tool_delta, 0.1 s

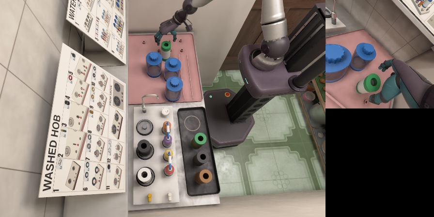R 50 924 797, 0 100 -1, -97 0 -22, 81, tips 15 -1 124, 23 95 126, 6 94 125, -10 40 66, -22 39 60. Base. Camera 1881, 3 92 38, 100 -3 0

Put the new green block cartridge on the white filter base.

R500500505500500500498t500503500i500498500m500497500r500500499l500500500
